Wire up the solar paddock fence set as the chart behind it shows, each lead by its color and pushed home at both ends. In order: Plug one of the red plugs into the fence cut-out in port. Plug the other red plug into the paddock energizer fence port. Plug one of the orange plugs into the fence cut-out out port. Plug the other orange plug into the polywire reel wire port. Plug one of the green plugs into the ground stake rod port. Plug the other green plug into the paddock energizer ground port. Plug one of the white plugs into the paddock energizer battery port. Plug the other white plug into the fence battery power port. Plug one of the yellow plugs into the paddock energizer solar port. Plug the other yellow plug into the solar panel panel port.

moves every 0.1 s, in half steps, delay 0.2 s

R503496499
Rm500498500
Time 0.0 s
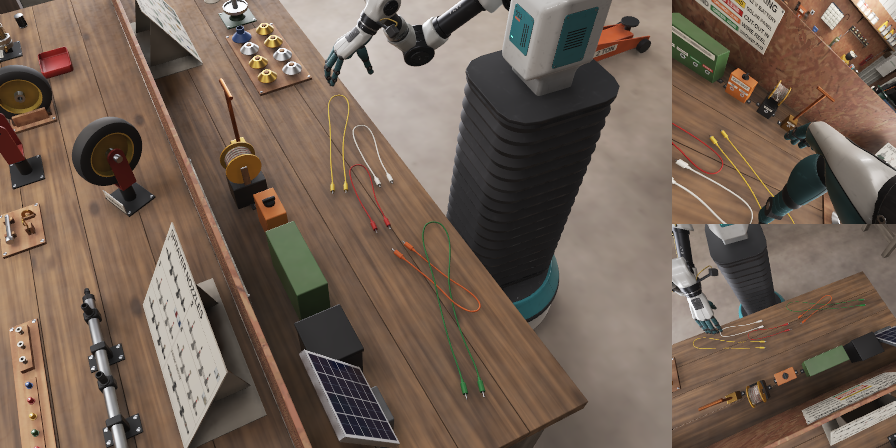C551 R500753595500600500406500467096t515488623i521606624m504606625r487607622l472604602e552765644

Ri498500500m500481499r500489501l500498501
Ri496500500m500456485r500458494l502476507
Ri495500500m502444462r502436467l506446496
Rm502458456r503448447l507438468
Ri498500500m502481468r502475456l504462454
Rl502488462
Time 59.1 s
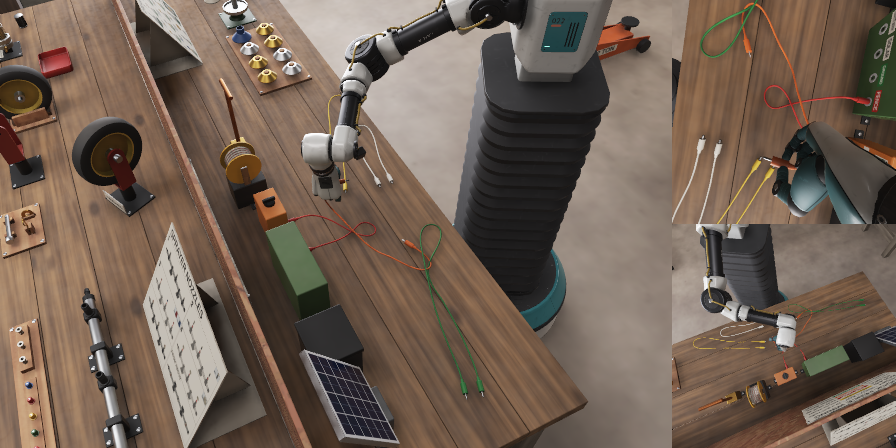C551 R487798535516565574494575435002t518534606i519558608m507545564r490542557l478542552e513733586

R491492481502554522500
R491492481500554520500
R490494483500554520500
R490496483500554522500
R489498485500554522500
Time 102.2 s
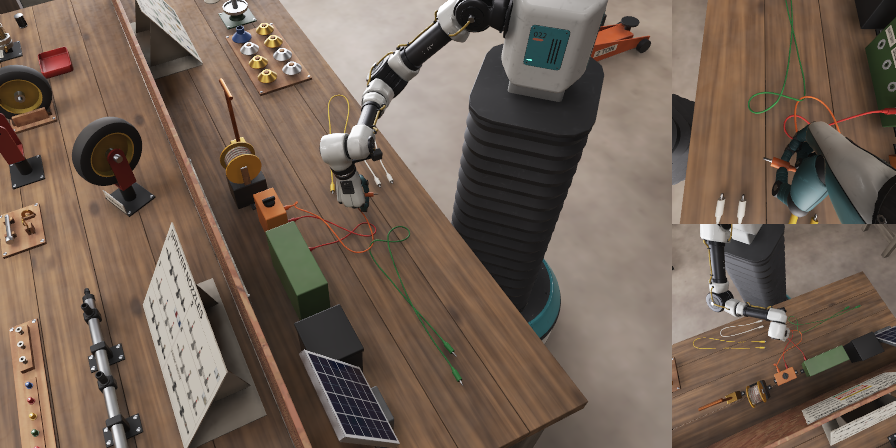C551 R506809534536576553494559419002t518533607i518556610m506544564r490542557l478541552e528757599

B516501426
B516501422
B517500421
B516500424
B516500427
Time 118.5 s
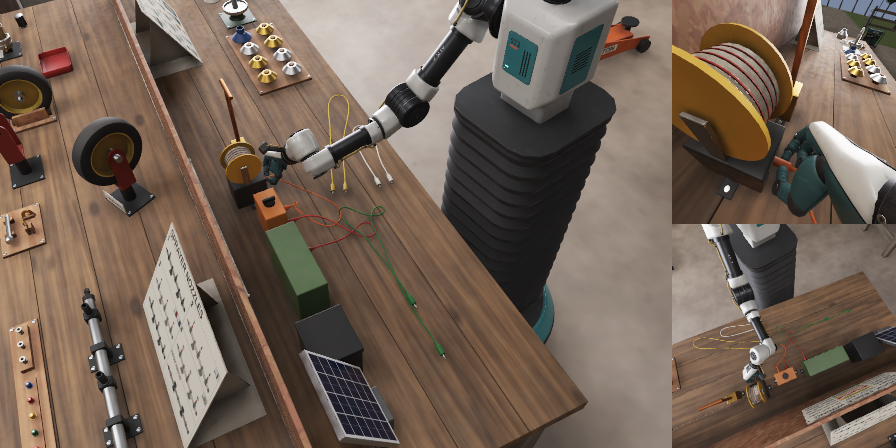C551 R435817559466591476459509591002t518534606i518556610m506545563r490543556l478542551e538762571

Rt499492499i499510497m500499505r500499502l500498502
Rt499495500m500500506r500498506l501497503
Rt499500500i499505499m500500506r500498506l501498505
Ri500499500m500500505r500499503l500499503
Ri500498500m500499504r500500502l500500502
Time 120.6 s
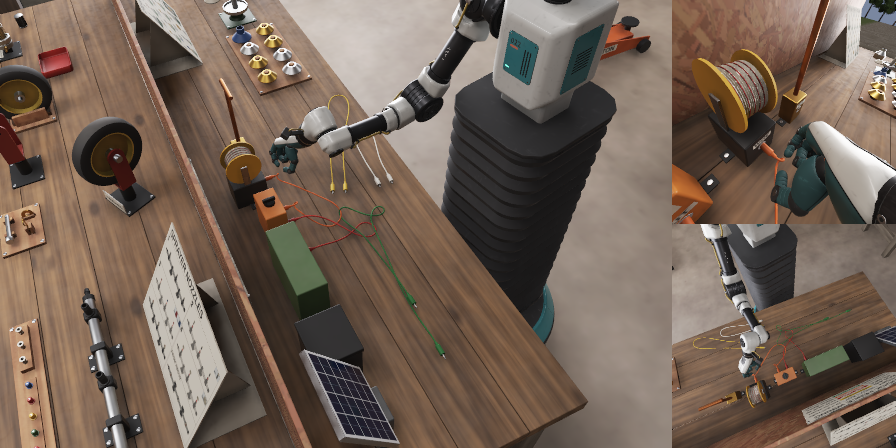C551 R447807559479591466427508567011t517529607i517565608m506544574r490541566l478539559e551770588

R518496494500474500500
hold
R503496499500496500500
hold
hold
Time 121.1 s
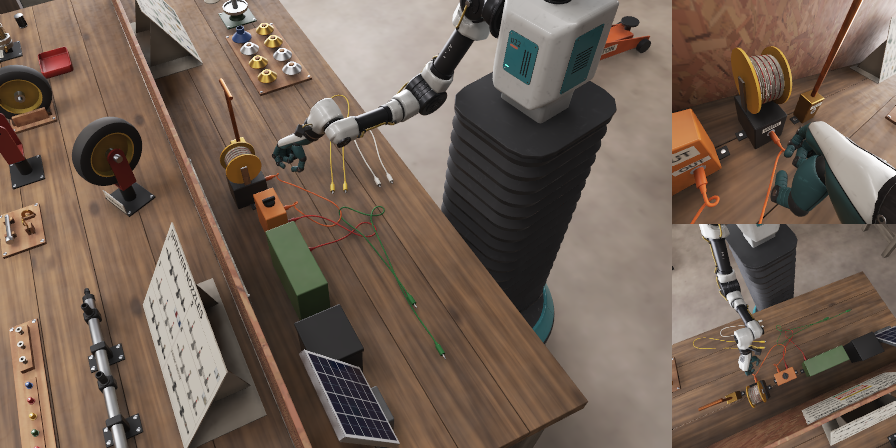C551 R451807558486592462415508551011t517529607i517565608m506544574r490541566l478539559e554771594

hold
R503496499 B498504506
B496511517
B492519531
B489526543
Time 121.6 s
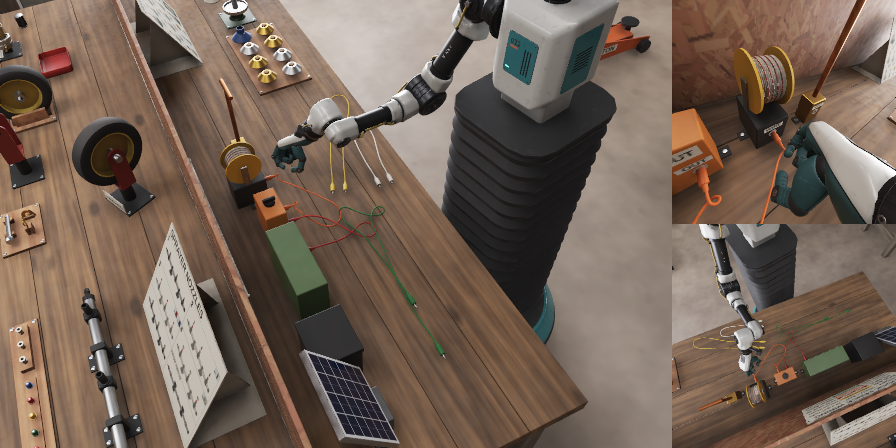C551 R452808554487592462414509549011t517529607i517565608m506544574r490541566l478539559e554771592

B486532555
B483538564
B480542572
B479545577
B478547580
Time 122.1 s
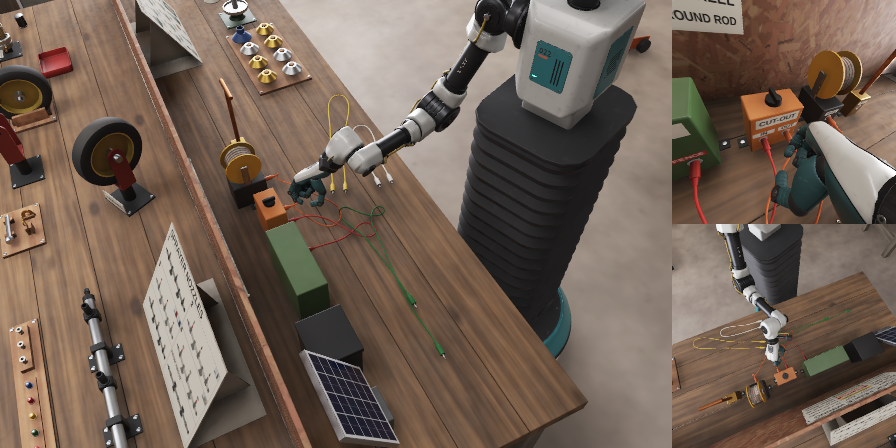C551 R471807512495592460405509531011t517529607i517565608m506544574r490541566l478539559e564771570

B478548580
B478546579
B480543575
B481541570
B484536560
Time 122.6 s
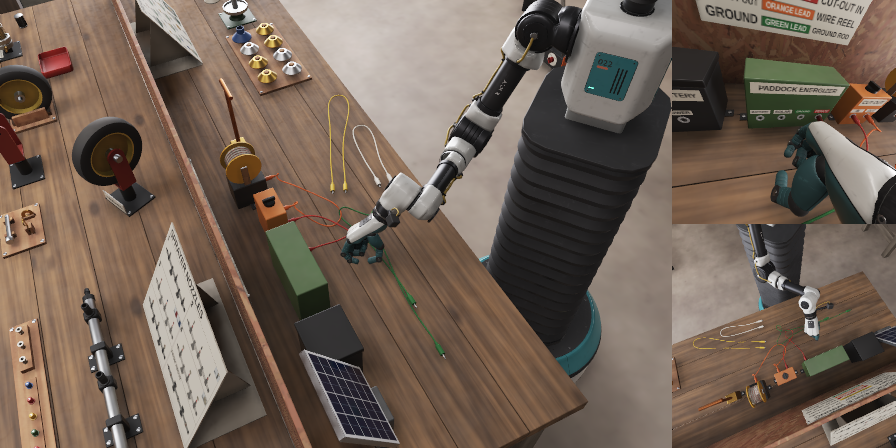C551 R511807462506592461400508503011t517529607i517565608m506544574r490541566l478539559e583771544

B486530551
B490523539
B493516527
B497508514
hold
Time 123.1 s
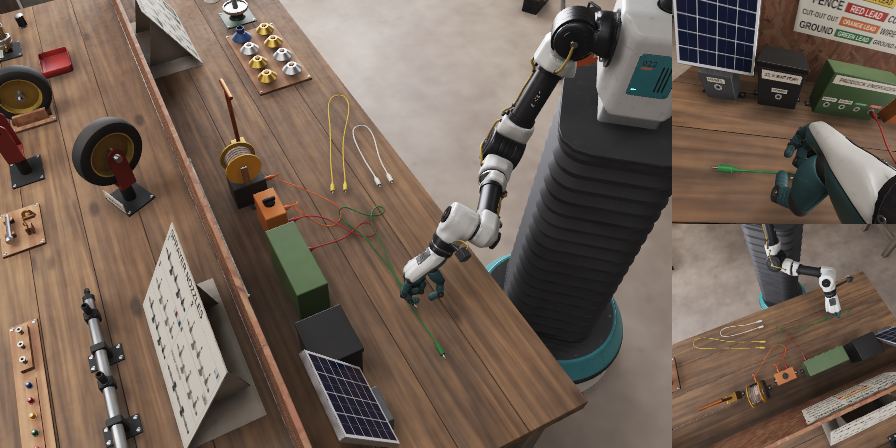C551 R541807439513592462401508487011t517529607i517565608m506544574r490541566l478539559e598771532

hold
hold
hold
hold
R505504489498492504500
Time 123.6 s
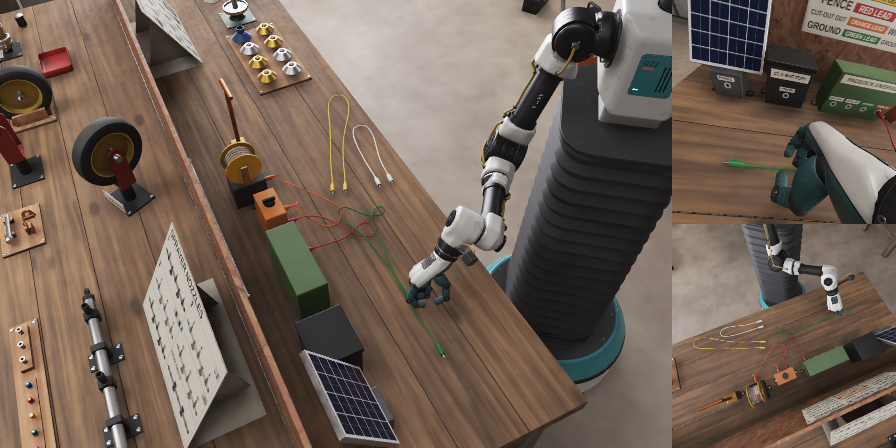C551 R541807438513592462401509486011t517529607i517565608m506544574r490541566l478539559e599771531

R502514475498482506500
R500528459497472507500
R501534451496466509500
R503536456496470509500
R505530467495476507500
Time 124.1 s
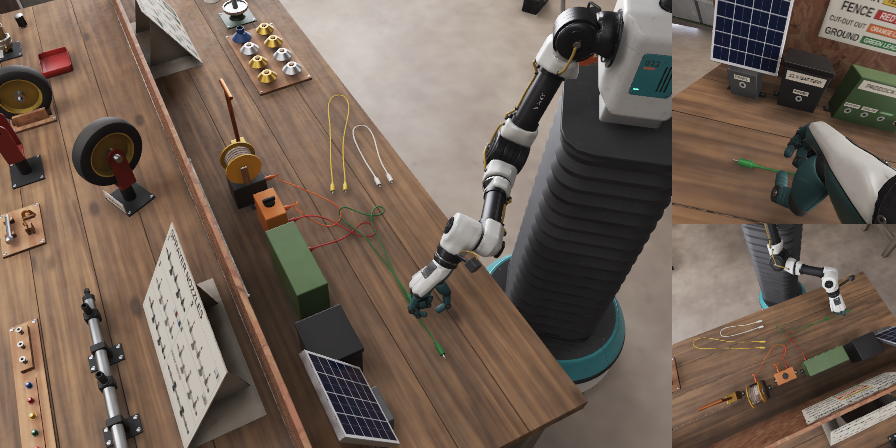C551 R542812431515592463405504469011t517529607i517565608m506544574r490541566l478539559e599770527

R505516483
R502504494
R502496501499500502500
hold
hold
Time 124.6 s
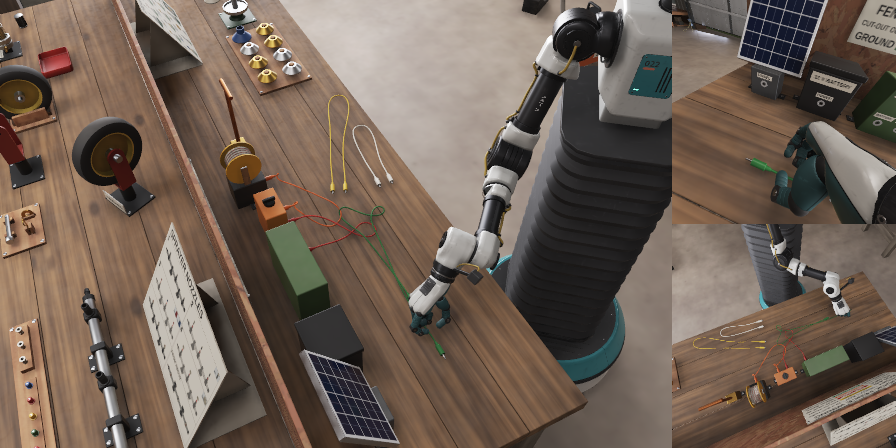C551 R542817427517591463409500459011t517529607i517565608m506544574r490541566l478539559e599770524

hold
hold
hold
R504498500
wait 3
R510518480500504500500
R519538465500506500500
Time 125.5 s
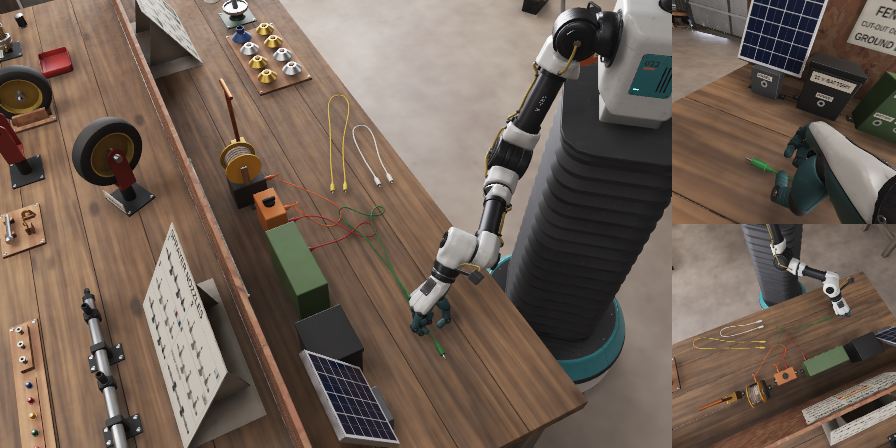C551 R542817427516591463409500459011t517529607i517565608m506544574r490541566l478539559e600770524

R523544460500506500500
R517532470
R510522480
R506514490
hold
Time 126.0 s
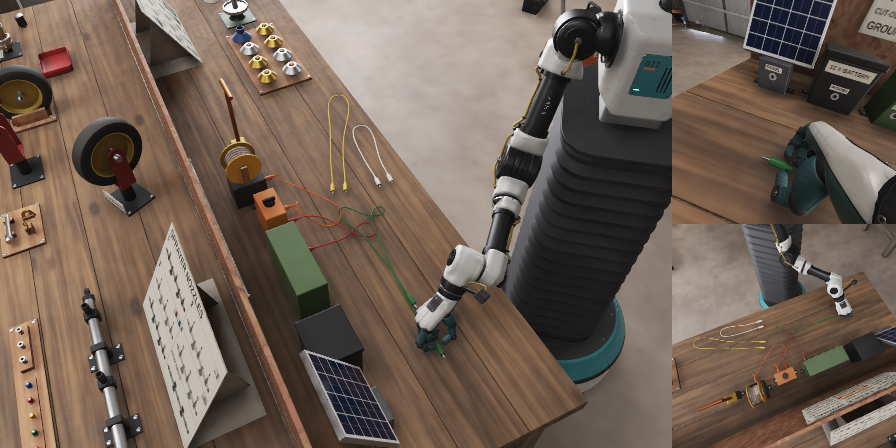C551 R546826419515591462407500462011t517529607i517565608m506544574r490541566l478539559e604768514

R502500501
hold
Rt500505500i500495500
hold
Ri500495500
Ri501495500
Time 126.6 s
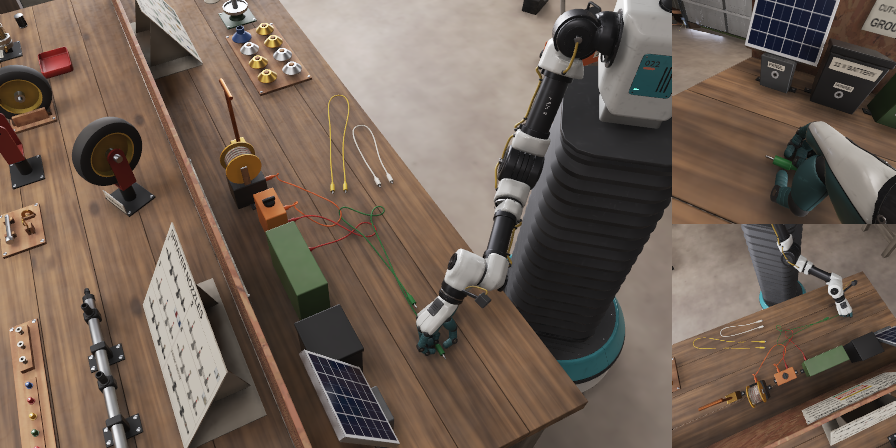C551 R546827418515591462407500463008t517531606i518563608m506544574r490541566l478539559e604768513

Ri501495500
Rt500498500i500499500
Rt500500499i500498498m500500499
Rt501504497i501495496m500500497r500500497l501501498
Rt500507496i501493496
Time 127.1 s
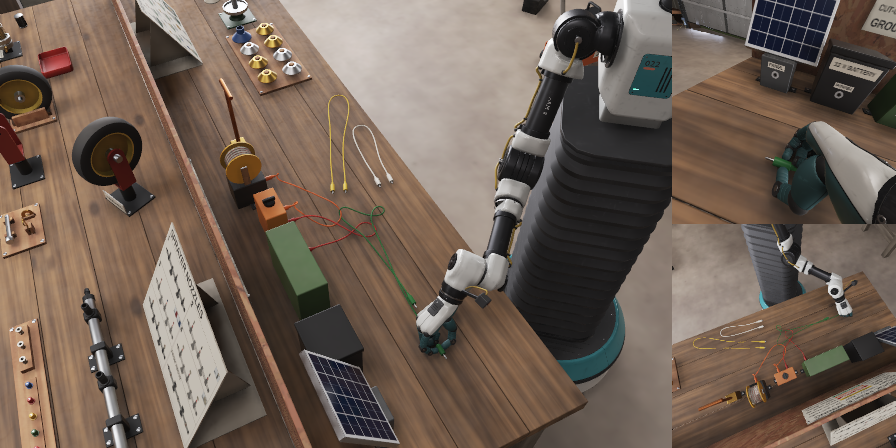C551 R546827418515591462407500463003t518533606i518558608m506544574r490541566l478539559e604768513

Rt500505498i501495498m500500497r500500497l501501497
Rt500503500i501496500m500500497r500500497
Rt500502500i500497500m500500497l500500498
Rm500500497r500500497l500500498
Rt500503498i500496498m500500497r500500497l500500498
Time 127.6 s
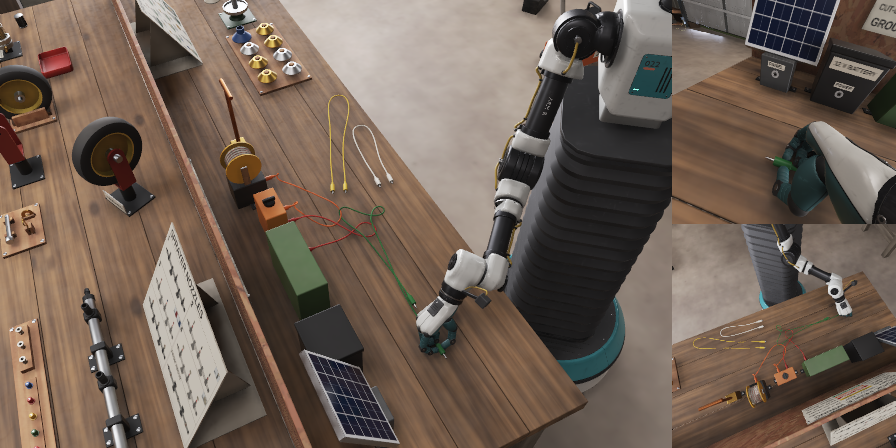C551 R546827418515591462407500463001t518534606i519557607m507544570r490541562l479540556e604768513

Rt500504498i501495498m500500497l500501498
R502494501t500505498i501494497m500500497r500501497l500501498
R502474501t500506497i501493496m500500497l500501498
R500450504500502500500t500505498i501494497l500501498
R484432524501512498500t501502499i501497498m500501498r499501499
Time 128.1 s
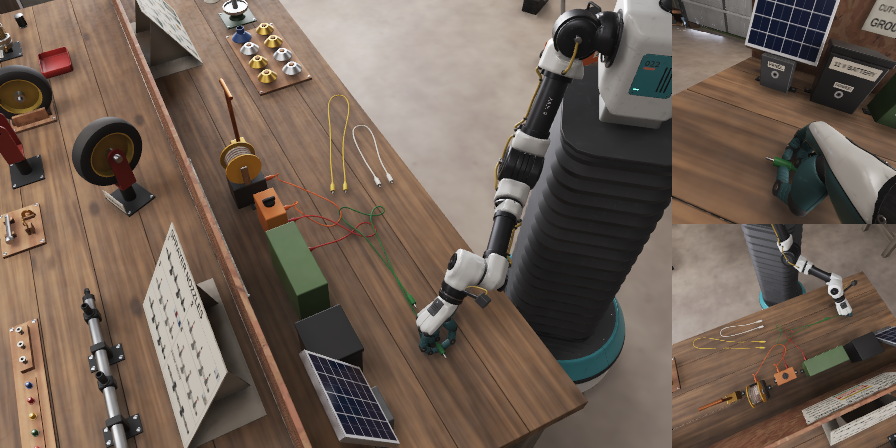C551 R546827419515591462407500463001t518534606i518557608m507544565r490541558l478541553e604768513

R468432550504524495500m500501499
R449444576507538494500m500501500
R439456589508546492500t500503498i501495498r500501500
R431468599506550492500t500504498
R430474601506552492500t500505498i501494497r500501499
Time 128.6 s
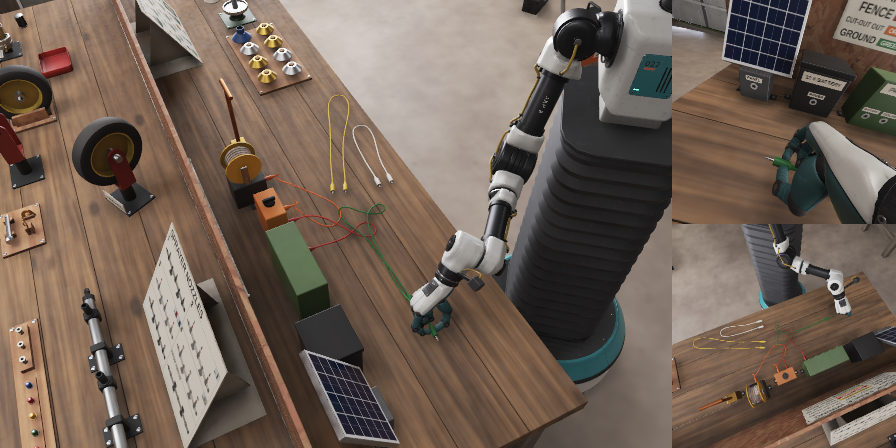C551 R538813429511592463402503481002t518534606i519557608m507545563r490542556l478542551e599769523

R430480601506552490500t500506497i501493496m500500499
R431482597506552490500t501507497i501492496
R441488584504544491500
R455490566502534494500t501508497i501491496
R476494538502520496500t500507497i501493497
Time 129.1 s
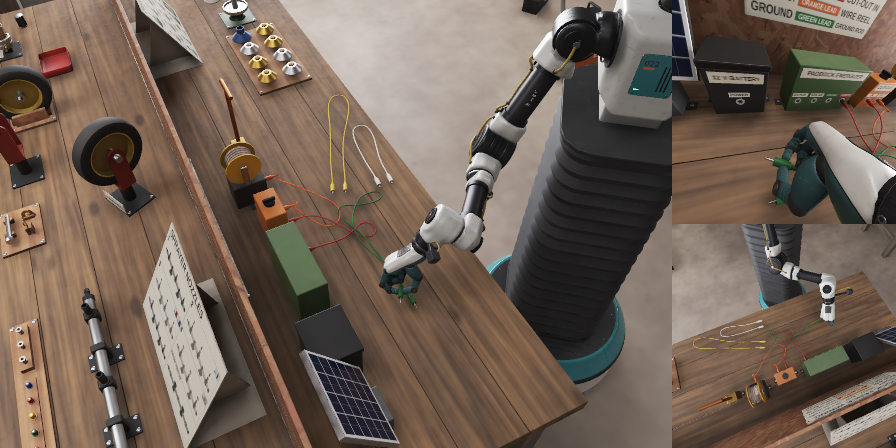C551 R521808453502593464404512524002t518535606i519557608m507545563r490543556l478542551e587766534

Rt500504498i501495498
Rt500504499i501496498m500500501
Rr500500501
Rl500500501
hold
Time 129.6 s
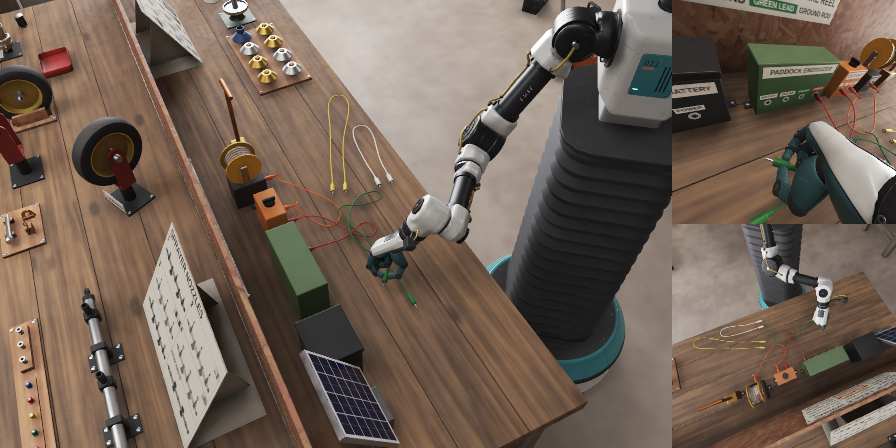C551 R516808460500593464408514535002t518534606i519557608m507545563r490543556l478542551e584764536

B501495495
B502487486
B502478475
B503470466
B504462459
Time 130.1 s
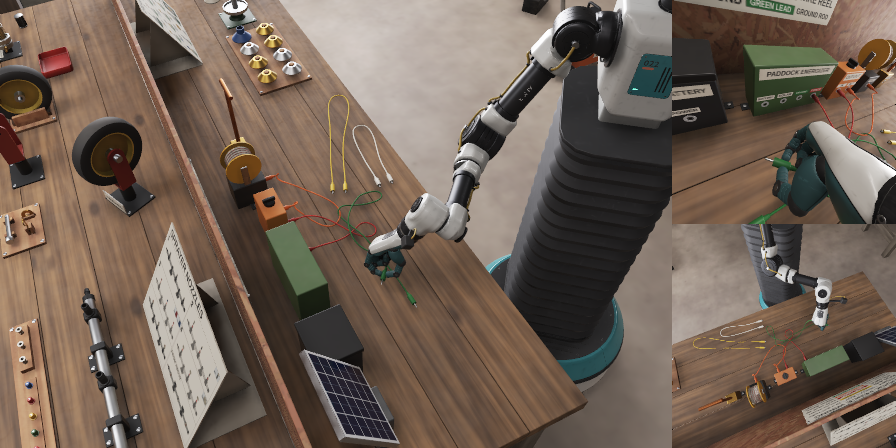C551 R512807464499593464408513538002t518534607i519557608m507545563r490543557l478542552e580764540

B504455452
B504451446
B504448442
B504446440
B504445439
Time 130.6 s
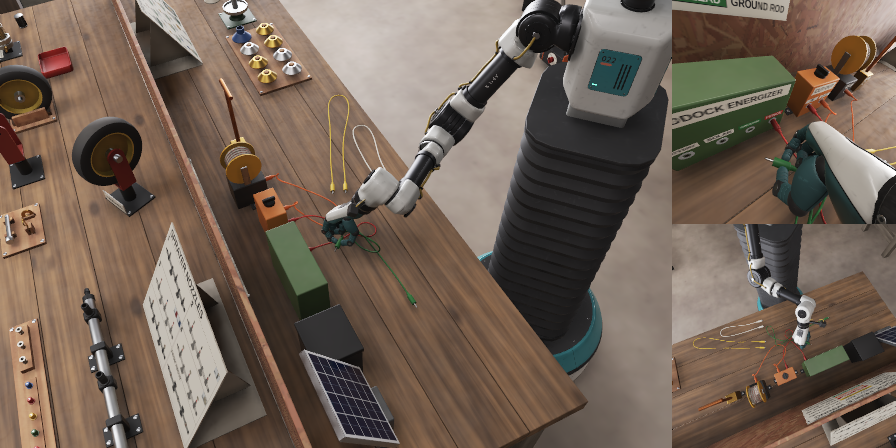C551 R480808497494593465416514552002t518534607i519557608m507545563r490543557l478542552e560764562

B505446440
B504449444
B504454449
B504460455
B503466462
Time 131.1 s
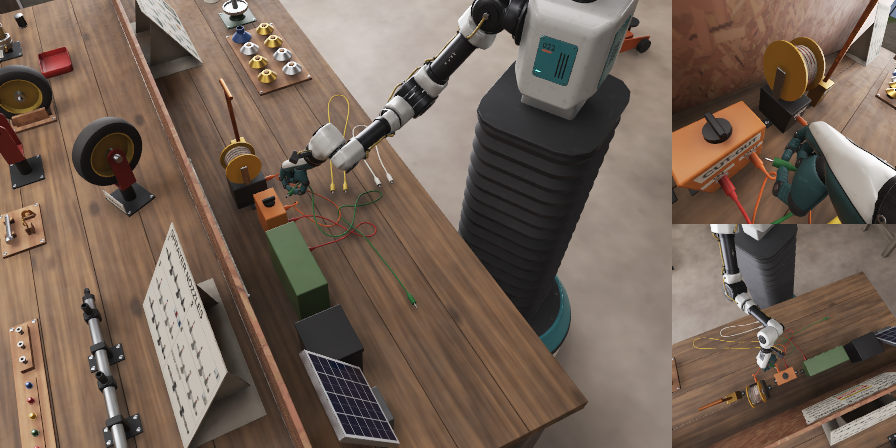C551 R450808545487593467429514569002t518534607i519557608m507545563r490543557l478542552e542764591

B502473471
B502482480
B502491490
hold
hold
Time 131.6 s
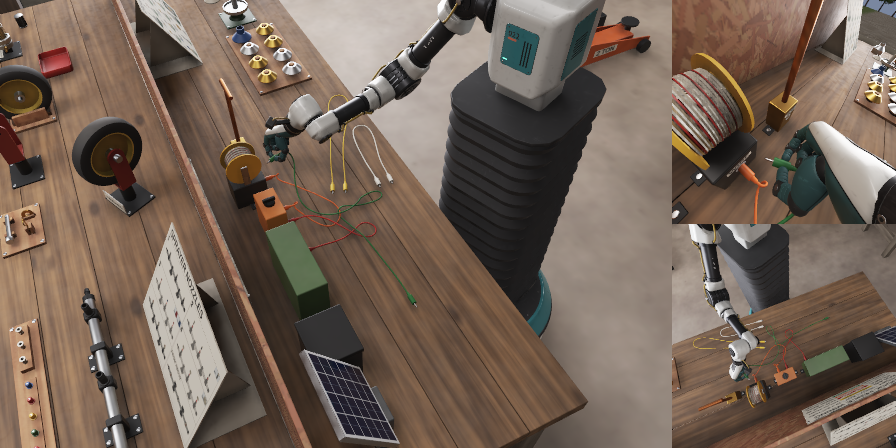C551 R439808573483593468437514576002t518534607i519557608m507545563r490543557l478542552e536765606

hold
hold
hold
R500498526502510501500
R500496552501522503500
